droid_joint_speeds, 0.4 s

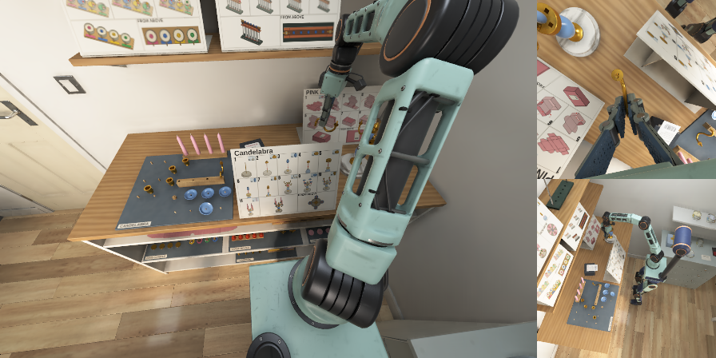R joints 30 33 21 76 -11 72 118, 572 -159 294, 1 1 -100, -79 61 0, 7. Torso joints 437. Base. Head -7 53. Camera -6 126 716, 60 -7 -80, -11 -99 0

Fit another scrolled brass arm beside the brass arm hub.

[0.14, 0.05, -0.25, -0.02, 0.10, -0.07, 0.32, 1.00, 0.000, 0.000, 0.000, 0.000, 0.00, 0.00]
